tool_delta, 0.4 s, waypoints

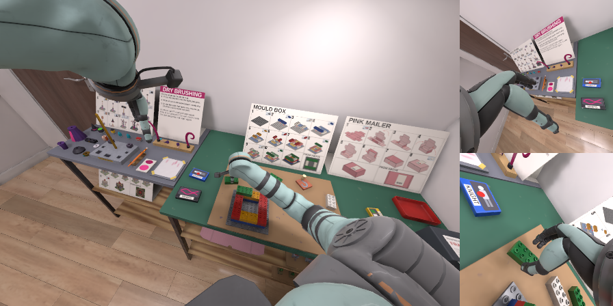R 38 547 448, 0 100 0, -4 0 100, 44, tips 13 11 104, 17 67 105, 3 67 105. L -186 202 301, 0 100 0, 52 0 -86, 81, tips 13 10 103, 18 -89 104, 3 -90 105. Base. Camera 599, 4 67 74, 100 -5 0

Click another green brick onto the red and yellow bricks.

R500499521500500500497t500503500i500498500m500498500 L500500500500500500500 B500500500
